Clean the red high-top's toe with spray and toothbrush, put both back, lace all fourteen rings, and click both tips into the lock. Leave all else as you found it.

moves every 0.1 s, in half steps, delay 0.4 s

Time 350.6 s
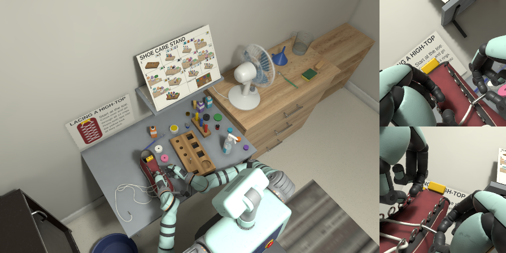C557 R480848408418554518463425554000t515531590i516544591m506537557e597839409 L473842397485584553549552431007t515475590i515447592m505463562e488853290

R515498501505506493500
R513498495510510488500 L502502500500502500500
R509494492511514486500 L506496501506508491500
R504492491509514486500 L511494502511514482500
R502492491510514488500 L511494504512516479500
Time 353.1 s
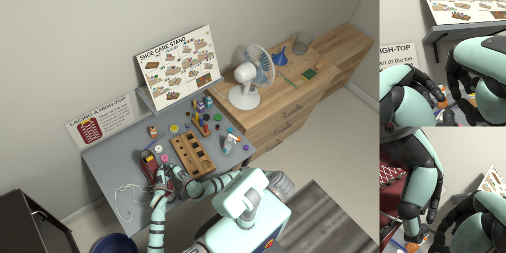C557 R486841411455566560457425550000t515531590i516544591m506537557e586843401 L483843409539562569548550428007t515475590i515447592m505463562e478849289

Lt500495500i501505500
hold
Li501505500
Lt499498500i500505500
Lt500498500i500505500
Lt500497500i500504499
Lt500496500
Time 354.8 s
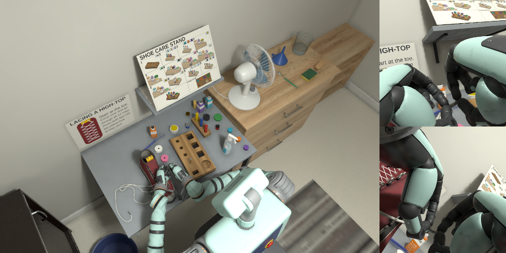C557 R486841411455566560457425550000t515531590i516544591m506537557e586843401 L483843409538562569548550428000t515469590i516456592m505463559e478849289

Rt500496500i499506500m500500501
Rt500496500i499507500m500500503 Lm500500498
Ri499506500m500500504
Rt500499501m499500504
hold
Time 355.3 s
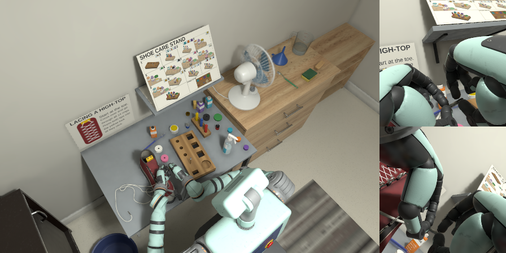C557 R486841411455566560457425550000t515529590i516546591m506537557e586843401 L483843409538562569548550428000t515469590i516456592m505463556e478849289

R506500499m500500502
R522502508498500498500m500500501 L506498497500502498500
R538504517493500497500 L506496497499500494500
R550504529482498493500 L504488499500500488500
R555502532472498491500e543486530 L504478499500500480500
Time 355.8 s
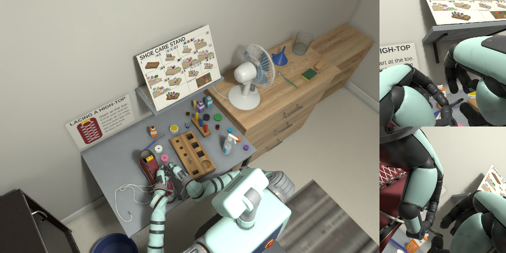C557 R487841411455566560457425550006t514526591i515553591m505536561e586843401 L483843409538562569548550428000t515469590i516456592m505463554e478849289

R540498508467498490500e517492515 L506468501499498474500
R521494482466498490500e489502494 L509458502498498470500
R512492467465498488500e475508485 L509452502500498467500
R510492466467498488500 L511452502500498467500
R512492467467498490500 L511452502500498467500
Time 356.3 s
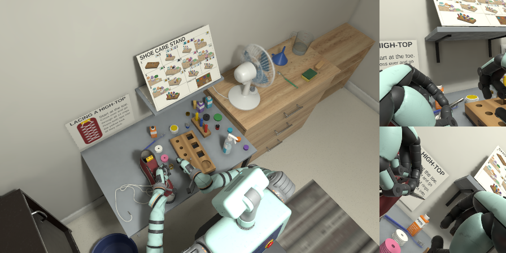C557 R498841417458577547452437561006t514526591i515553591m505536562e597843404 L483838409546557568554543428000t515469590i516456592m505463554e477848290

R512494467465496488500 L511452504500498467500
R512494467465496488500e465498486 L511452504498498468500
R510494469467498490500e466488503 L511452502498498468500
R509496474474500491500e472486514 L505452505501496471500
R506496480482498493500e479484520 L501448506502496477500
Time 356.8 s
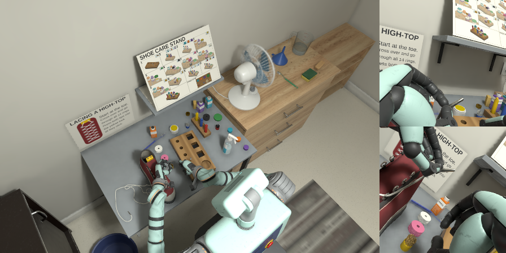C557 R501840409466592517445465576006t514526591i515553591m505536562e593848396 L485825411560541569566524429000t515469590i516456592m505463554e479848295

R504498489491498496500e488486523 L495444507501494484500
Re494488520 L491442508502492487500
L490442510502492489500
L490440510504492489500
R503500495500500500500 L489440508504494489500
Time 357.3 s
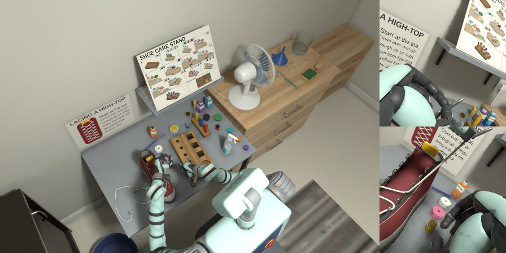C557 R503838402473596494442489581006t514526591i515553591m505536562e587848392 L485810413566524571572505431000t515469590i516456592m505463554e480847303

L489440508502494489500
L489440508502492489500
L489440508502492489500
L489440508502492489500
L489440508502492489500e477458537
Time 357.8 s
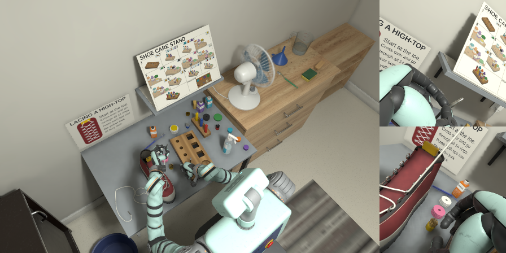C557 R504838402473596493442490581006t514526591i515553591m505536562e586848392 L481793416563515576577498436000t515469590i516456592m505463554e478842314

L489442506502492489500e474456534
L486442503504492489500
L486442491506494491500
L486442480507494495500
L483442475507494497500
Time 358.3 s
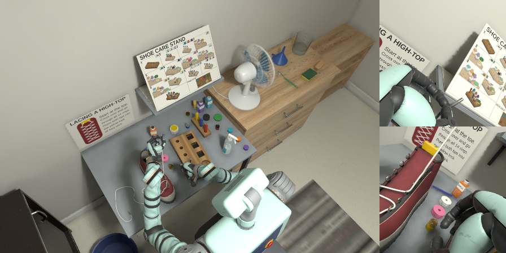C557 R504838402473596493442490581006t514526591i515553591m505536562e587848392 L477776419559507581581490442000t515469590i516456592m505463554e474833325

L483444475507494497500
L483446477507494495500
L485444476509494494500
L485444476509494496500
L483444477507494497500
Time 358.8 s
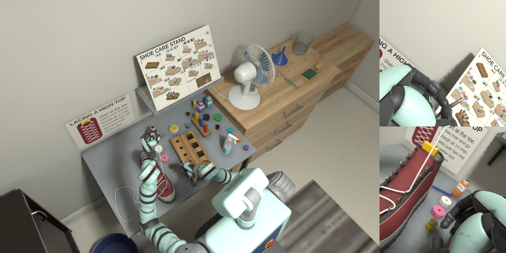C557 R504838402473596493442490581006t514526591i515553591m505536562e586848392 L471760416554499584583488446000t515469590i516456592m505463554e470825330

L483444475507494495500
L485448476507496495500
L493468485506498497500
L500488492502498500500
hold
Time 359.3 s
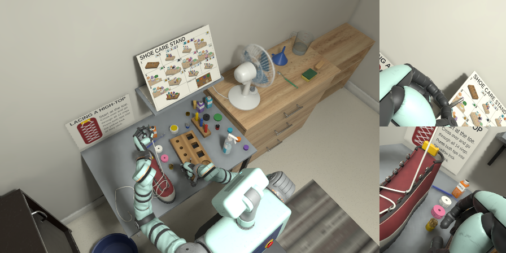C557 R504838402473596493442490581006t514526591i515553591m505536562e586848392 L466744410549490587586488450000t515469590i516456592m505463554e465816333

hold
hold
hold
hold
L506498497
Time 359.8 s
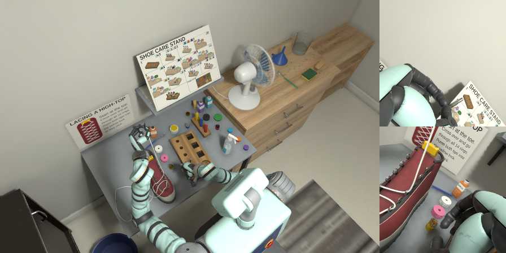C557 R504838402473596493442490581006t514526591i515553591m505536562e586848392 L463738408547487587587488452000t515469590i516456592m505463554e463812335

hold
hold
hold
hold
L498478488502498498500
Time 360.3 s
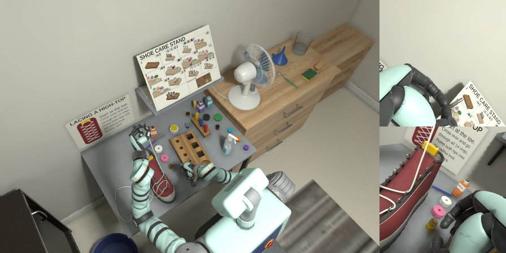C557 R504838402473596493442490581006t514526591i515553591m505536562e586848392 L463738408547487587587488452000t515469590i516456592m505463554e463812335

L490458482506496497500
L488454478507496497500
L488454478506496497500
L488452480506496497500
L488452480507496495500
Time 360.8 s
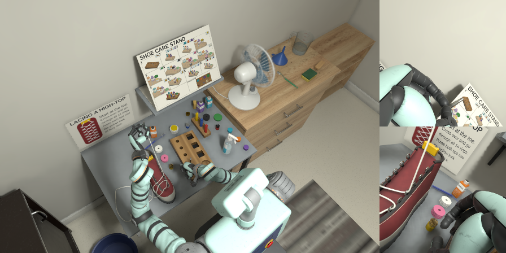C557 R504838402473596493442490581006t514526591i515553591m505536562e586848392 L462735407546485588587487452000t515469590i516456592m505463554e463810335

L488454480507496495500
L488454480506496497500
L488452478506494497500
L488452478507494497500
L490454480507496497500
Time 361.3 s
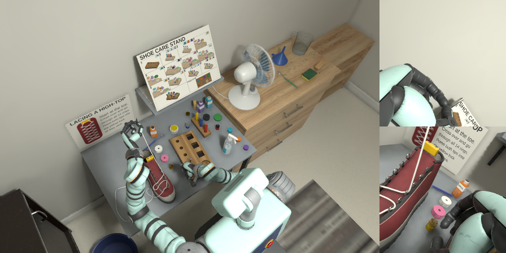C557 R504838402473596493442490581006t514526591i515553591m505536562e586848392 L458722402542478588588487455000t515469590i516456592m505463554e460801337

L490456482506496497500
L495474487504498497500
L503492493
hold
hold
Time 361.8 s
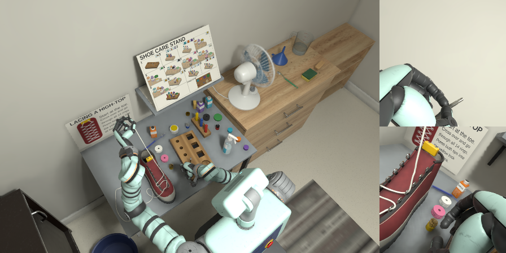C557 R504838402473596493442490581006t514526591i515553591m505536562e586848392 L453709398537472589590487458000t515469590i516456592m505463554e457792338

hold
hold
hold
hold
hold
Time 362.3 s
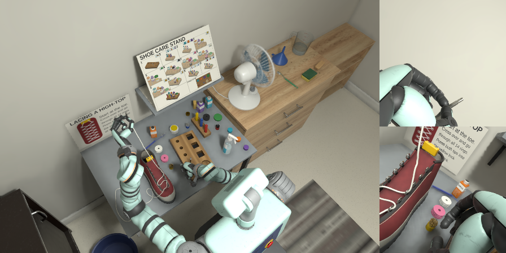C557 R504838402473596493442490581006t514526591i515553591m505536562e586848392 L452707397536471589590487459000t515469590i516456592m505463554e457789338

hold
hold
hold
hold
hold
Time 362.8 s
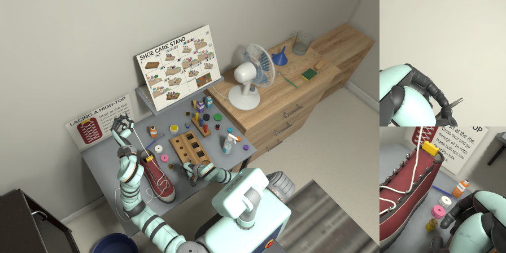C557 R504838402473596493442490581006t514526591i515553591m505536562e586848392 L452707397536471589590487459000t515469590i516456592m505463554e457789338

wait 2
L491510473492504514500
L478520451485506527500
L470522441483508530500
L470522443483510530500
L473522444483510530500
R504502497 L471526447481508530500e483510465
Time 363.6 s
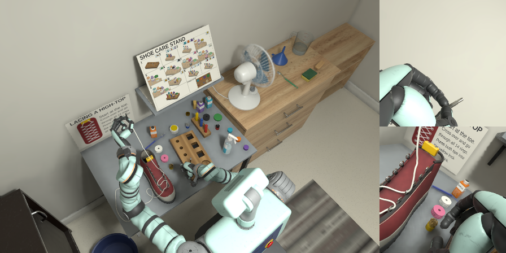C557 R504838402473596493442490581006t514526591i515553591m505536562e586848392 L451708396538475589590490458000t515469590i516456592m505463554e455789335

L458540449482508532500e490520469
L444554452484510532500e492530469
L436562451483510530500e495532473
L433564450483508530500e495526476
L435562449483508530500e498518480
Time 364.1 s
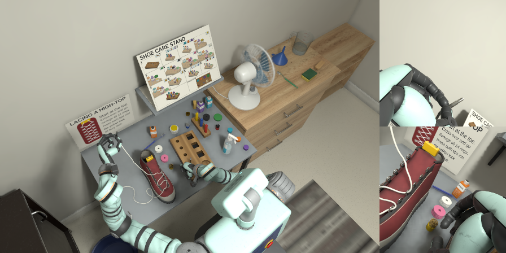C557 R503838401473596493442490581006t514526591i515553591m505536562e587848392 L442716381548502588587508452000t515469590i516456592m505463554e445790319

L440562453483508530500e499514484
L450568461483506530500e502518491
L461580469483506530500e506526499
L476590480483508530500e513538506
L490598492483508530500e519546513
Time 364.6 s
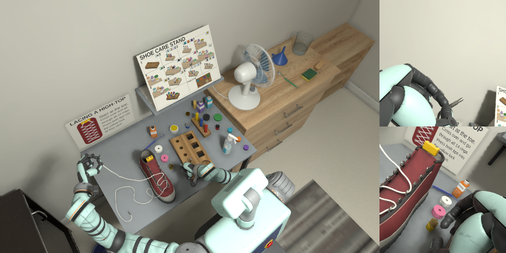C557 R503838402473596493442490581006t514526591i515553591m505536562e586848392 L424734368551530580578524442000t515469590i516456592m505463554e442796306

L497602494483506530500e522550518
R502500498 L499600496485506527500e524550520
R491498496509498506500 L511592506488506521500e530550527
R479494496521498514500 L526584517492504512500e537552535
R473494497526498519500 L535578524495502507500e542554539
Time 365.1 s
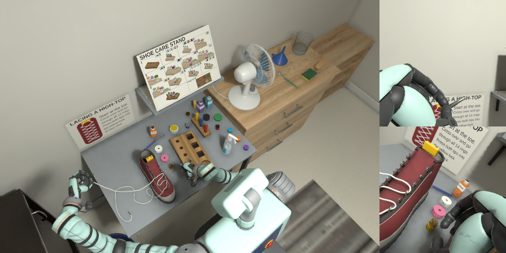C557 R503838402473596493442490581006t514526591i515553591m505536562e587848392 L414758361544556570564535432000t515469590i516457592m505463554e443807299

R471494496529496521500 L540576527497502505500e546554540
R469494496530496521500 L542574526497502505500e551550543
R467494496529496521500 L542574526497500505500e555546542
R466494494529496521500 L540576527497500505500e559544540
R467494496530496521500 L540576527497502505500e561540539
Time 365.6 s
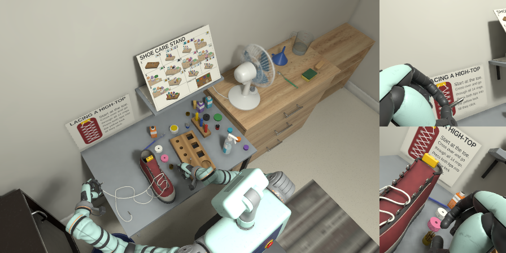C557 R498837402465593505443474578006t514526591i515553591m505536562e588846397 L417784364536569562555538426000t515469590i516457592m505463554e452824300

R469496496529496521500 L540576527497502505500e563534539
R469496498529496521500 L542576526497502505500e557532521
R467496498530494521500 L542576526497502505500e543528492
R467498496529494521500 L540574527497502505500e528524474
R467502496524496518500 L542570528e519518470
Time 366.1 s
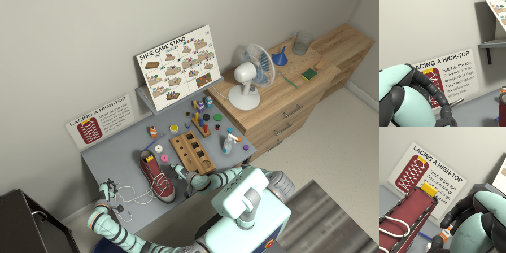C557 R488835402447580529448443564006t514526591i515553591m505536562e587841404 L428806372533573560553539424000t515469590i516457592m505463554e469839306

R467510498517498513500 L545564534498500502500e519514482
R467518500 L548556539e517508495
R469524500502500502500 L554550545e513506502
R469528500 L556548546e502502500
R472528501 L553546543e501500506
